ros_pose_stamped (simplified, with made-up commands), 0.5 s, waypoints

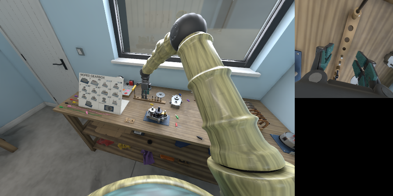R 885 -88 61, 1 0 -100, 93 -38 1, 67. Base. Camera 136 -11 619, 78 -10 -62, -13 -99 0
pose: {position: {x: 0.8851, y: -0.0876, z: 0.0609}, orientation: {x: 0.829, y: 0.559, z: 0.006, w: 0.002}}
gripper: {position: 0.0666}
base: {forward: 0.0000, left: 0.0000, turn_left: 0.000}

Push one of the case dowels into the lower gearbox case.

pose: {position: {x: 0.8840, y: -0.0876, z: 0.0378}, orientation: {x: 0.829, y: 0.559, z: 0.005, w: 0.002}}
gripper: {position: 0.0237}
base: {forward: 0.0002, left: 0.0000, turn_left: 0.000}
